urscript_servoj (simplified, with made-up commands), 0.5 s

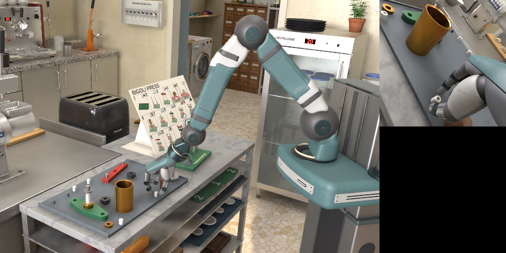R joints 21 36 125 -19 0, 525 -158 30, 0 0 -100, 94 -35 0, 9, tips 15 30 124, 15 64 125, 6 43 74. Torso joints 708. Base. Camera 754 991 670, -26 -91 -33, -96 26 6
servoj([0.3584, 0.6327, 2.1898, -0.3239, 0.0035])
rq_move(231)
set_thumb([0.015, 0.030, 0.124])
set_index([0.015, 0.064, 0.125])
set_middle([0.006, 0.043, 0.074])
set_torso([0.708])
set_base([0.000, 0.000, 0.0000])

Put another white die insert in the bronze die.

rq_move(255)
set_thumb([0.015, 0.037, 0.124])
set_index([0.016, 0.055, 0.126])
set_middle([0.006, 0.044, 0.074])
set_base([0.000, 0.000, 0.0002])
